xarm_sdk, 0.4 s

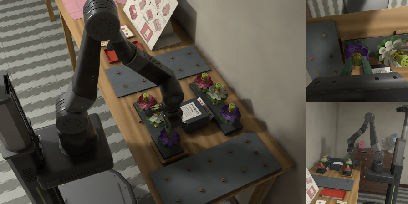R 411 -119 930, 0 0 -100, -7 100 0, 26. Base. Camera 65 -868 2060, 23 61 -76, 94 -34 0
arm.set_servo_cartesian([411.3, -119.2, 929.8, 180.0, 0.0, -176.1])
arm.set_gripper_position(197)
base.move(0.0, 0.0, 0.0)

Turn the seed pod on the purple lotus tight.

arm.set_servo_cartesian([411.0, -119.2, 928.9, 179.9, 0.0, -178.2])
arm.set_gripper_position(104)
base.move(0.0, -0.1, 0.0)
